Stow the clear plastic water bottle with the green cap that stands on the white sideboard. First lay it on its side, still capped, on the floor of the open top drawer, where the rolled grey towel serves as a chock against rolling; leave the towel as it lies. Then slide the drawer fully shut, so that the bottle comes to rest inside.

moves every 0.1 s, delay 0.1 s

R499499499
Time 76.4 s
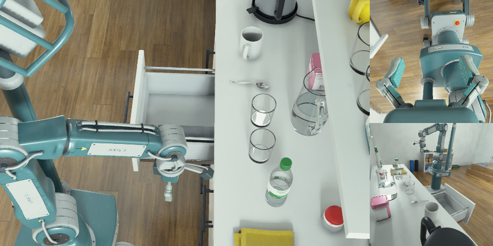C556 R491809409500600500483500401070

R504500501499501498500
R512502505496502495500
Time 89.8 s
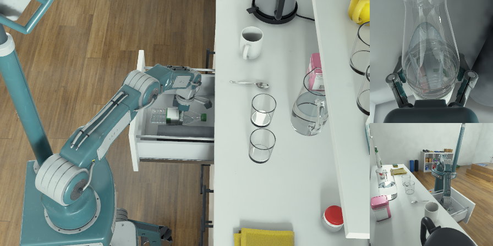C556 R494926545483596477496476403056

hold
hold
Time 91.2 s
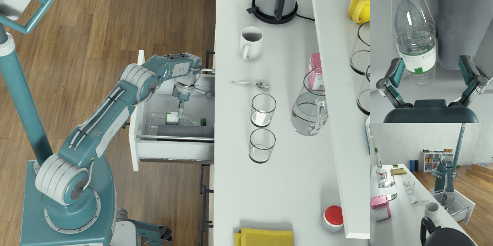C556 R493904541484589457496456410070

R476452511500499490460
R471454510501499488460
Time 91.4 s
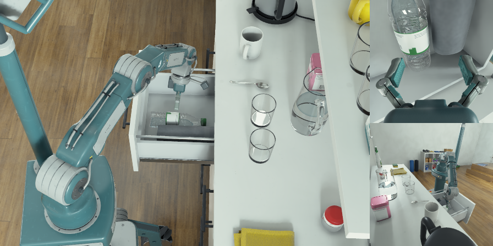C556 R489893544490590457494456410066

R468456508501499487460
R464459507502499487460
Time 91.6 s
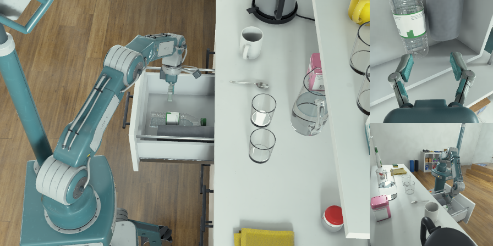C556 R482884546499591458490458410032

R460465506502498487477
R455470504502498486500
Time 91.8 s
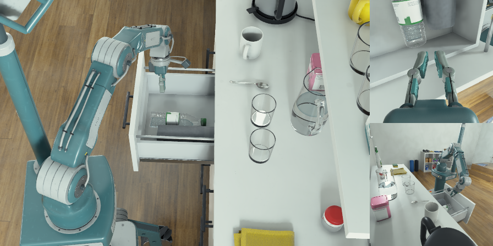C556 R474875547509591460487461409000

R452478502502498486500
R450487501503497486500
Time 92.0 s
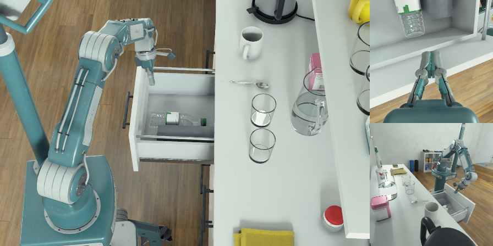C556 R464870548519590461484464408000

R450499499503497485500
R458515495502498485500
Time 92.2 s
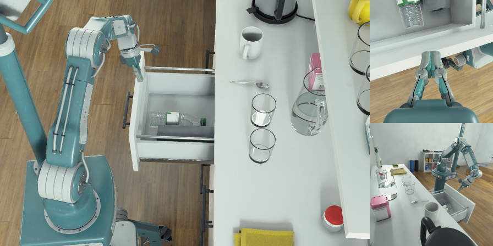C556 R453868549530588464483468407000

R470533491501498485500
R483542489501499487500
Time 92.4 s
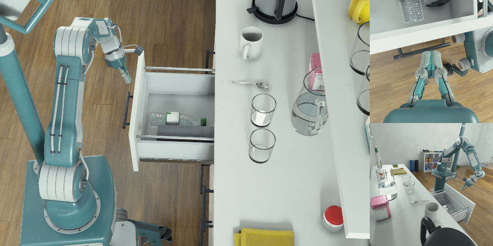C556 R445873547541585466481471406000

R493541489501499490500
R499529492501499493500
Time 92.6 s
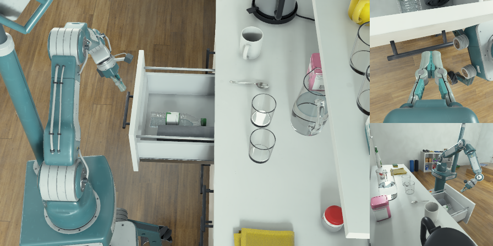C556 R442883545549581466479474406000

R500513495
R500501498
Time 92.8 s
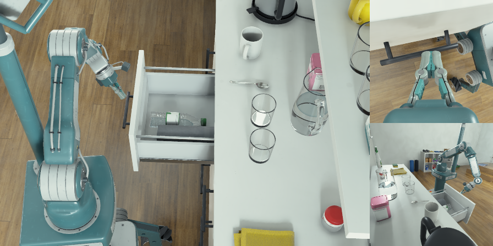C556 R442889543553578467479475406000

hold
hold
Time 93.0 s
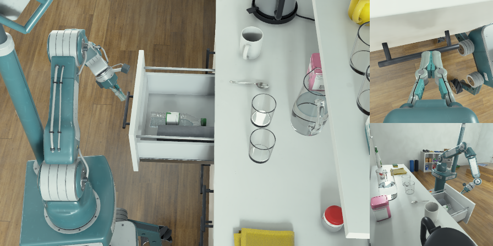C556 R442889543552579467479475406000

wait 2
R501499500
hold
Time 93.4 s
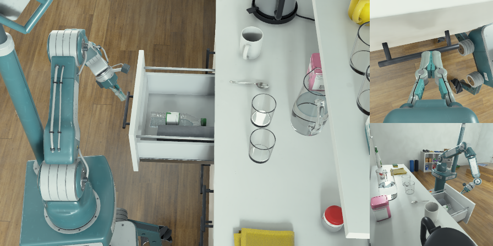C556 R442889543552579467479475406000

hold
hold
R509498498
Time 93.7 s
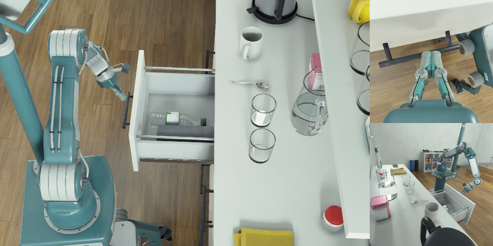C556 R442889544552579467479475406000

R520498498
R528498498
